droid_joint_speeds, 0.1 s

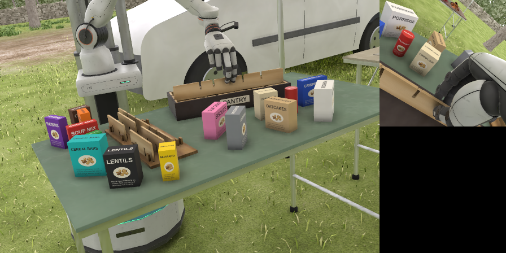R joints -61 33 99 -78 53 96, 500 503 119, 15 -1 -99, 99 -3 15, 1, tips 20 56 176, 33 78 177, 9 78 177, -15 61 79, -31 59 72. Torso joints 516. Base. Camera 1948 50 491, -92 17 -34, 23 97 -12

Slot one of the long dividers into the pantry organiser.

[-0.01, 0.03, 0.01, -0.03, -0.02, 0.07, 1.00, 0.000, 0.000, 0.000, 0.000, 0.000, 0.000, 0.000, 0.000, 0.000, 0.000, 0.000, 0.000, 0.000, 0.000, 0.000, 0.000, 0.000, 0.000, 0.00]
